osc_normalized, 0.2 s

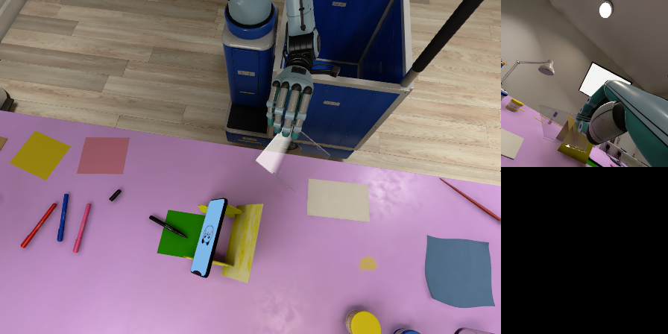R 43 612 885, 6 88 -47, 4 47 88, 0, tips 19 49 146, 26 62 149, 5 63 148, -15 59 144, -33 62 130. Camera 83 920 1446, 7 -34 -94, -99 -17 -1

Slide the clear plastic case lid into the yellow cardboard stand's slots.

[0.093, 0.010, 0.022, 0.021, -0.030, 0.028, 1.00, 0.000, 0.000, 0.000, 0.000, 0.000, 0.000, 0.000, 0.000, 0.000, 0.000, 0.000, 0.000, 0.000, 0.000, 0.000]
